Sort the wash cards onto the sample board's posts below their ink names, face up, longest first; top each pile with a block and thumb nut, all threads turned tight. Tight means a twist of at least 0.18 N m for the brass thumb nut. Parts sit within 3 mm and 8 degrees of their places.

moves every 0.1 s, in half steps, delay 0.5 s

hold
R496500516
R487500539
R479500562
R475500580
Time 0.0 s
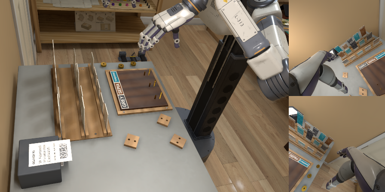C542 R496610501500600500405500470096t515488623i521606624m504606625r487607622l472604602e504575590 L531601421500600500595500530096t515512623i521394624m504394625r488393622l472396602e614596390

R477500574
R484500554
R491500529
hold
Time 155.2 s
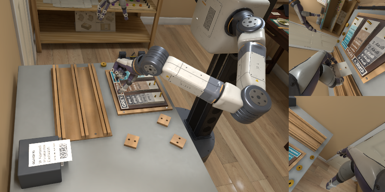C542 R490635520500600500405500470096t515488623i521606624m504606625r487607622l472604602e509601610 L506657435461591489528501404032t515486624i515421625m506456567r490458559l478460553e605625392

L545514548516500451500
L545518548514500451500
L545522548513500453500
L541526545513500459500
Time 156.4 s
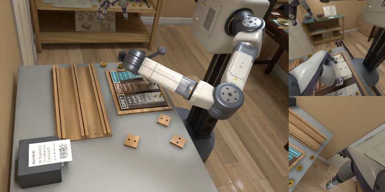C542 R490635520500600500405500470096t515488623i521606624m504606625r487607622l472604602e509601610 L534665463549585517529502404032t515486624i515421625m506456567r490458559l478460553e589631399

L500508500501502494500
L500510500501502494500
L500508500500502496500
L498510500
L498510498
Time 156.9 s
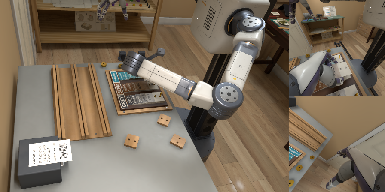C542 R490635520500600500405500470096t515488623i521606624m504606625r487607622l472604602e509601610 L535667464552584517529502404032t515486624i515421625m506456567r490458559l478460553e588631400

L500508498
L504506500
L502504502
L498504504
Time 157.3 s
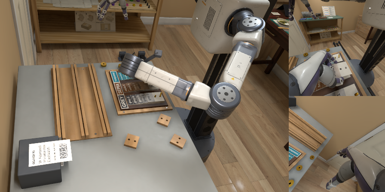C542 R490635520500600500405500470096t515488623i521606624m504606625r487607622l472604602e509601610 L535669463555582517528501404032t515486624i515421625m506456567r490458559l478460553e587632401

L498504502
L500504500
hold
L500500498
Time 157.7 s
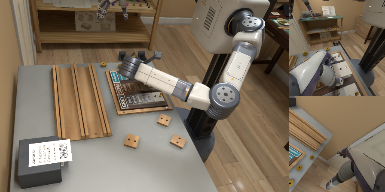C542 R490635520500600500405500470096t515488623i521606624m504606625r487607622l472604602e509601610 L535670463555582517528501404032t515486624i515421625m506456567r490458559l478460553e588633401

hold
hold
L500510500500500496500
L498520500501500492500
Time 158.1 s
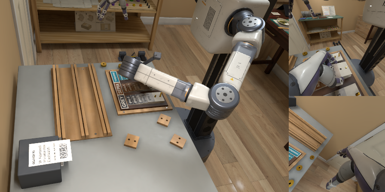C542 R490635520500600500405500470096t515488623i521606624m504606625r487607622l472604602e509601610 L535671464555582517528501404032t515486624i515421625m506456567r490458559l478460553e587633401

L498524500503500492500
L498518500503500494500
hold
hold
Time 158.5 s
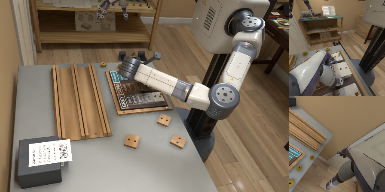C542 R490635520500600500405500470096t515488623i521606624m504606625r487607622l472604602e509601610 L535671463556581517528501404032t515486624i515421625m506456567r490458559l478460553e587633401

L500500500
hold
Lt500495500i501504500
L500502500t500498500i500501500
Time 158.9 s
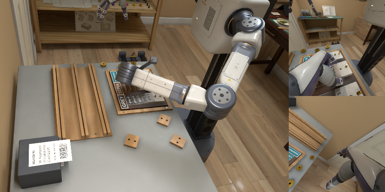C542 R490635520500600500405500470096t515488623i521606624m504606625r487607622l472604602e509601610 L535675463559578518528501404032t515486624i515421625m506456567r490458559l478460553e586635403

L500500500t500501500i500499500
L500486500t500503500i500497500
L500468500t500505500i500495500
L500456500t500505500i500495500m500500503r500500502l500501502
L500454500m500500505l500501504
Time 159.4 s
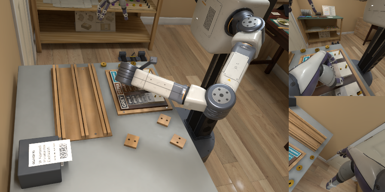C542 R490635520500600500405500470096t515488623i521606624m504606625r487607622l472604602e509601610 L535675463559579518528501404032t515486624i515421625m506456567r490458559l478460553e586635403

L500462500m500500506
L500474500r500500502l501500504
L500488500m500500502l501500502
L500496500m500500501r500500502
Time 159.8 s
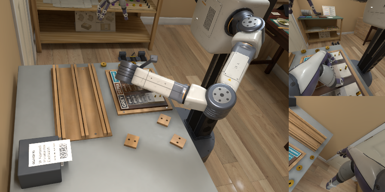C542 R490635520500600500405500470096t515488623i521606624m504606625r487607622l472604602e509601610 L535671463559579518528501404039t514490624i515416625m506456567r490458559l478460554e586633402

Lr500500502l500500501
Lr500500502
L500500500r500500502
Lt500502501i501497501m500500505
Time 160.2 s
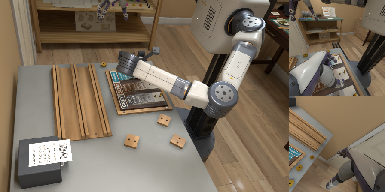C542 R490635520500600500405500470096t515488623i521606624m504606625r487607622l472604602e509601610 L535664463559579518528501404042t515493624i515414625m506456573r490459562l478461558e586632401

Lt500508501i504490501m499495523r500501501
Lt500514500i506486500m498472544r500501501
Lt501515498i506488499m498449542
Lt501511498i505490498m500447524
Lm503468505
Lm502484500
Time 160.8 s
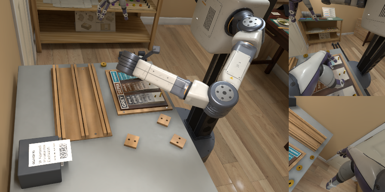C542 R490635520500600500405500470096t515488623i521606624m504606625r487607622l472604602e509601610 L535664463559579518528501404045t514494625i515412626m507457578r490459565l478461560e586632401

hold
L500498498t500495501i500505501m500505500
L506490487499504506500t500489501i500512501m500512500
L513482471501510512500t500492501i500506501
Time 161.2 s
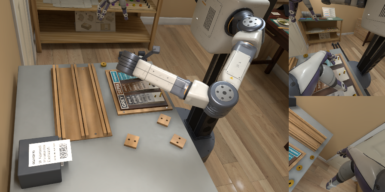C542 R490635520500600500405500470096t515488623i521606624m504606625r487607622l472604602e509601610 L535664463559579518528501404092t515510624i522397625m504409625r490460566l478461560e586632401

L529484443501522524500t499494500i500504500e535476476
L542492418500532534500t500496501i500502500
L550502401499538544500t500486501i500508501m500506500r500500498l501500498
L554510396500544548500t500496500i501500500m500502500r499500500l501500500
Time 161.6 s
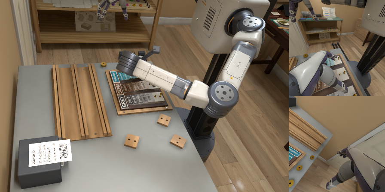C542 R490635521500600500405500470096t515488623i521606624m504606625r487607622l472604602e509601610 L535663463559579518527501404095t515509624i523398625m506399625r490460566l478461560e586631401

L554516396500546548500t500489500i500504501m500506500r500500499l500500499
L552522401501542544500t500507499i500498499m500497500r500500501l500500501
L542526416500534536500i500499499
L534526431499528528500
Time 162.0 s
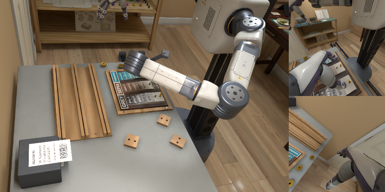C542 R490635521500600500405500470096t515488623i521606624m504606625r487607622l472604602e509601611 L541661449544589509510505401079t515500625i523406626m506406625r490460566l478461560e597626395

L521524456500518520500
L511522475501512512500
L505512489
L500504496
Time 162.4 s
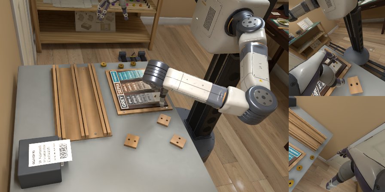C542 R490635520500600500405500470096t515488623i521606624m504606625r487607622l472604602e509601611 L551666428513599501478504403071t515495625i524408626m506409625r490460565l479461559e616622390

hold
hold
L500512502t500494500i500506500m500505500
L500524502
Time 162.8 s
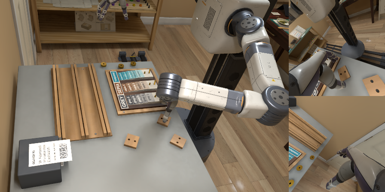C542 R490635520500600500405500470096t515488623i521606624m504606625r487607622l472604602e509601611 L554670419500600500465500406078t515500624i524407625m506407625r490460566l479461560e622621389

L500532502498500500500t500494500i500505500m500505500e498500500
L500532502t500495500i500505500m500505500
L500528500t500495500i500505500m500505500
L500524500t500495500i500505500m500505500
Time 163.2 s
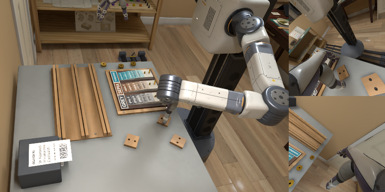C542 R490635521500600500405500470096t515488623i521606624m504606625r487607622l472604602e509601610 L554671419500600500465500406078t515500624i524407625m506407625r490460566l479461560e621621390

L500516500t500495500i500505500m500505500
L500512500t500496500i500505500m500505500
L500506500t500496500i500505500m500505500
Lt500496500i500505500m500505500
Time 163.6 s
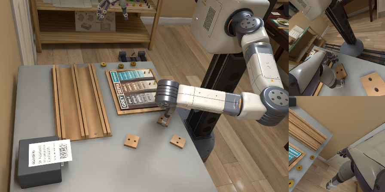C542 R490635521500600500405500470096t515488623i521606624m504606625r487607622l472604602e509601610 L554678419500600499465499406061t515491624i524416625m506415625r490460566l479461560e621622390

L500502500t500496500i500505500m500505500
Lt500501500i500499500m500505500
Lt500495500i500502500m500502500
Lt501487498i499506499m500505498r500500498l500500498
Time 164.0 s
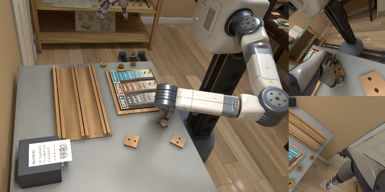C542 R490635520500600500405500470096t515488623i521606624m504606625r487607622l472604602e509601610 L554680419500600499465500406050t515486624i524422625m506421625r490460566l479461560e621622390

Lt501479496i499510498m500508497r500500497
Lt501479496m500509497r500500497l501500497
Lt501479496i499511498m500511497r500500497
Lm500511498r500500497l501499498
L500498500r500500497l501500498
L500482500r500500497l500500498
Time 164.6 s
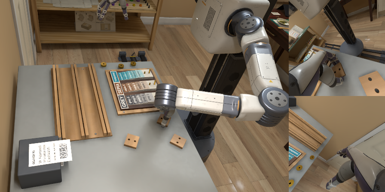C542 R490635521500600500405500470096t515488623i521606624m504606625r487607622l472604602e509601610 L554680420500600499465500406046t515484624i524424625m506424625r490460565l478461558e621622390

L497462506500498500500
L491444529500490500500r500499497l500500498
L483438556500482500500
L476442584500476500500
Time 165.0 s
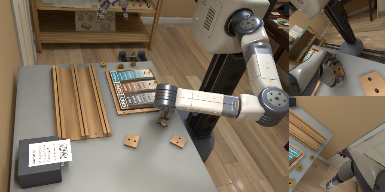C542 R490635521500600500405500470096t515488623i521606624m504606625r487607622l472604602e509601610 L554680420500600499465500406045t515484624i524424625m506424625r490460561l479460556e621622390

L472452603500472500500r500499499l500499499
L469464613502468500500
L468472617502466500500
L466480619502466500500r499499499l500499499e446514510
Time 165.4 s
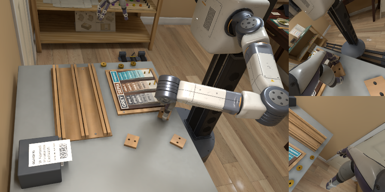C542 R490635520500600500405500470096t515488623i521606624m504606625r487607622l472604602e509601610 L552670425500600499472499404045t515484624i524424625m506424625r490459557l479460553e620621389

L466486619502466502500e440514513
L466494619502468502500e431518518
L469504613502470500500
L470514599502476500500
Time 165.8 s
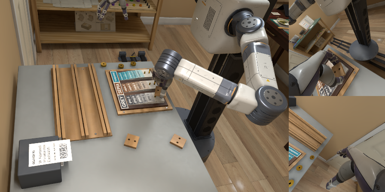C542 R490635520500600500405500470096t515488623i521606624m504606625r487607622l472604602e509601610 L547663445501600499491499400045t515484624i524424625m506424625r490458557l478459552e616622390

L477522578500482502500
L486526551500488502500
L495526526502492502500
L499516508502496500500
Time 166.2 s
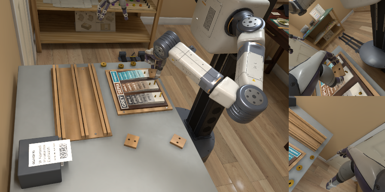C542 R490635521500600500405500470096t515488623i521606624m504606625r487607622l472604602e509601610 L540660472501600499517499401045t515484624i524424625m507424625r490458556l478458551e599627394

hold
hold
hold
L500502500502500502500
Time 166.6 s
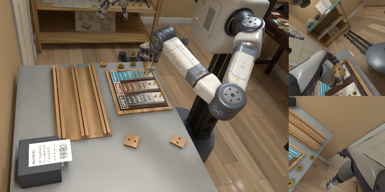C542 R490635521500600500405500470096t515488623i521606624m504606625r487607622l472604602e509601610 L536664484501600499526499403045t515484624i524424625m507424625r490458556l478458551e591631398

L498506498503498506500
L498508498505498507500
L500508498505500505500
L500510500504500504500
L500510500
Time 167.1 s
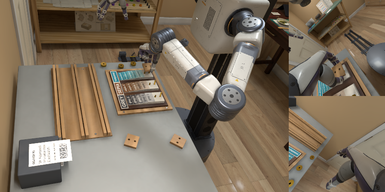C542 R490635521500600500405500470096t515488623i521606624m504606625r487607622l472604602e509601610 L536666484500600501527500404045t515484624i524424625m507424625r490458556l478458551e591632399

L500512500
L500512500
L498512500
L498510500
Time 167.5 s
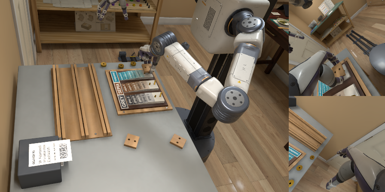C542 R490635520500600500405500470096t515488623i521606624m504606625r487607622l472604602e509601610 L536667484496600504527505404045t515484624i524424625m507424625r490458556l478458551e594633398

L498512498
L498512498
L498512500
L498510500
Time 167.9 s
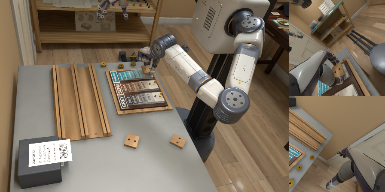C542 R490635521500600500405500470096t515488623i521606624m504606625r487607622l472604602e509601610 L536670484496600504528505404045t515484624i524424625m507424625r490458556l478458551e595634398

L498508500
hold
hold
hold
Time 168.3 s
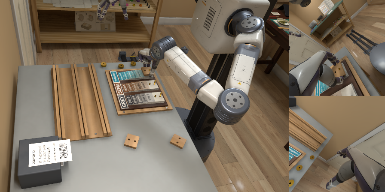C542 R490635521500600500405500470096t515488623i521606624m504606625r487607622l472604602e509601610 L536672484496600504528505404045t516484624i524424625m507424625r490458556l478458551e596635398

L498504500t501489499i500505500m499505499
Lt499500500i500501500m500501500
L500494498t500502500i500498500m500498500
L500484496500498498500t500504500i500496500m500496500
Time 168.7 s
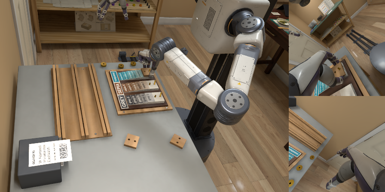C542 R490635521500600500405500470096t515488623i521606624m504606625r487607622l472604602e509601610 L536673484496600504528505404045t516484624i524424625m507424625r490458556l478458551e596635398

L500472496t500509500i500490500m500489500r500501502l500501501
L503462492500496500500t499514500i500485500m500484500r500502506l501503503
L514450463500488500500t499511500m500488500r500501505l501502505
L524444428500480498500l501501503
L536454397500472498500r500500502l500500502
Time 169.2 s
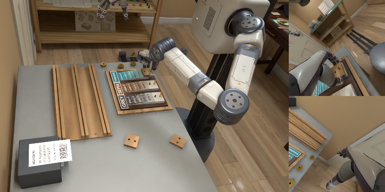C542 R490635521500600500405500470096t515488623i521606624m504606625r487607622l472604602e509601610 L536672484496600504528505404049t516486624i524422625m507422626r490458556l478458551e596635398

L542472382500468498500r500500502l500500502
L545488374498466498500r500500502
L543498374498466498500t500499500r500500502l501500502
L541506376498464496500r500500502l501500502
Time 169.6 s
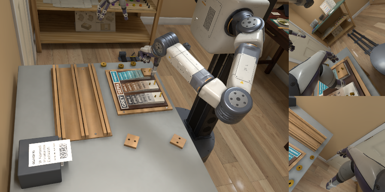C542 R490635521500600500405500470096t515488623i521606624m504606625r487607622l472604602e509601611 L537664479496600503534504406077t515499625i524407625m507407626r490459561l478461555e603628394

L541510372498462496500r500500502
L543516372498464498500l500500501
L543520372498464498500l500500501e579432529
L543526374498466498500e563452527
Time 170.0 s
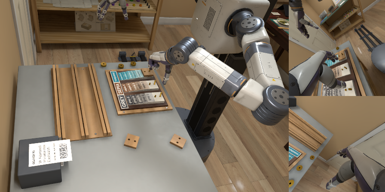C542 R490635520500600500405500470096t515488623i521606624m504606625r487607622l472604602e509601611 L545658457496600502552504415079t515500624i524407625m507407626r490459563l478461557e624618389

L540528380498468498500e548466524
L537530394498474498500e530474518
L532532411498480498500
L521526440498486498500
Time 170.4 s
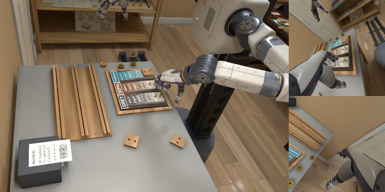C542 R490635520500600500405500470096t515488623i521606624m504606625r487607622l472604602e509601611 L553660431498600501572502431078t515500624i524407625m507406626r490459565l479461559e648601392

L512520465498492500500
L506512485500496500500
hold
hold
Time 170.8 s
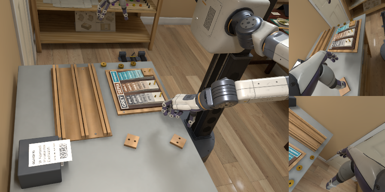C542 R490635520500600500405500470096t515488623i521606624m504606625r487607622l472604602e509601611 L563667404499600500587501451078t515500624i524407625m507406626r490459566l479461560e659592397

L498500500
L498502500t500495500i500505500m500505500
L500512500
L500524500t500495500i500505500m500505500
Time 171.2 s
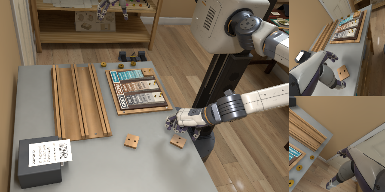C542 R490635520500600500405500470096t515488623i521606624m504606625r487607622l472604602e509601610 L565670397500600500590500455078t515500624i524407625m507406626r490459566l479461560e660592398

L500532500t500495500i500505500m500505500
L500532502i500505500m500505500
L500530502t500496500i500505500m500505500
L500524500t500496500i500505500m500505500
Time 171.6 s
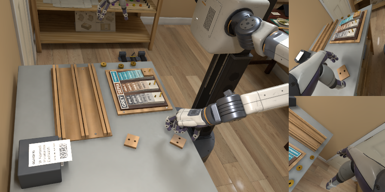C542 R490635520500600500405500470096t515488623i521606624m504606625r487607622l472604602e509601610 L565671397500600500590500456073t515497624i524409625m507409626r490459566l479461560e659592397

L500518500t500496500i500505500m500505500
L500512500t500496500i500505500m500506500
L500506500t500496500i500505500m500506500
Lt500496500i500505500m500506500
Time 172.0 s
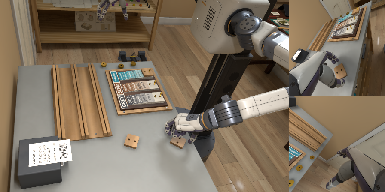C542 R490635520500600500405500470096t515488623i521606624m504606625r487607622l472604602e509601610 L565678397500600500590500456060t515491624i524417625m507416626r490459566l479461560e657594396

Lt500501500i500505500m500506500
Lt500496500i499502500m500502499
Lt501486498i499504499m500504498r500500498l500499498
Lt501478497i499507499m499507498r500500497l501500497
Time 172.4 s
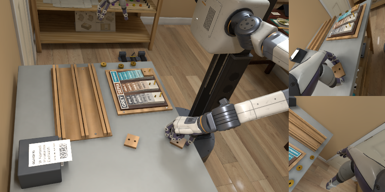C542 R490635520500600500405500470096t515488623i521606624m504606625r487607622l472604602e509601610 L565680397500600500590500456050t515487624i524422625m507422626r490459566l479461560e656595396

Lt501478496i499509498m499509497r500500497l501499497
Lt501479496i499511498m500511497r500500497l501499497
Lr500500497
Ll500500498
L500498500r500499497l500500498
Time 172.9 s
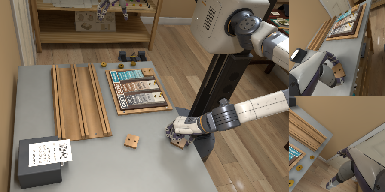C542 R490635521500600500405500470096t515488623i521606624m504606625r487607622l472604602e509601610 L565680397500600500590500456046t515486624i524425625m507425625r490459565l478461559e657595396

L500482502
L497462508500504500500r500499497l500499498
L488446531500512500500
L479442560500522500500
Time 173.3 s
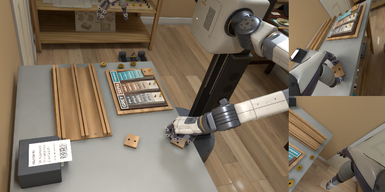C542 R490635521500600500405500470096t515488623i521606624m504606625r487607622l472604602e509601610 L565680397500600500590500456045t515484624i524425625m507425625r490459560l479460555e656595396

L468450589500532500500r500499499l500499499
L461462608500538500500
L458472618500542500500
L458480618500542500500
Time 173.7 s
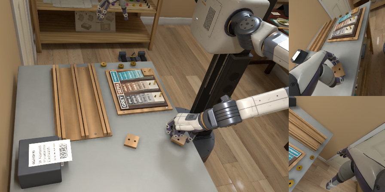C542 R490635520500600500405500470096t515488623i521606624m504606625r487607622l472604602e509601610 L565675398500600500589500454045t515484624i524425625m507425625r490458558l478459552e658594396

L458486618500544500500
L458490622502544500500
L458496620502542500500e387574487
L459500614502538500500e379568498
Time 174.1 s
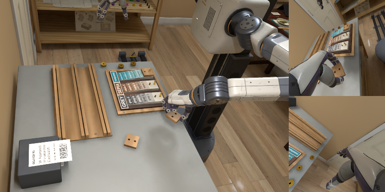C542 R490635521500600500405500470096t515488623i521606624m504606625r487607622l472604602e509601610 L557665421500600499573500431045t515484624i524425625m507425625r490457556l478458551e651599393

L464504603500532500500e386558507
L472510583500526500500e406548513
L481514556500518500500e436534513
L488514535502510500500e461518510
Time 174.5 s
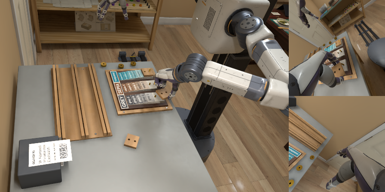C542 R490635520500600500405500470096t515488623i521606624m504606625r487607622l472604602e509601610 L549663443499600500551500414045t515484624i524425625m507425625r490457556l478458551e637610389

Le485508504
L500502504
hold
L500500500
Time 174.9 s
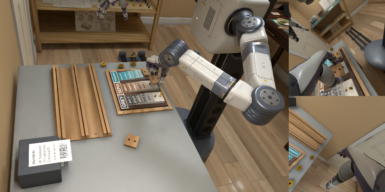C542 R490635521500600500405500470096t515488623i521606624m504606625r487607622l472604602e509601610 L543664463500600500531500405045t515484624i524425625m507425625r490457556l478458551e614623390

hold
L500504500
L502508500502498500500
L502512500
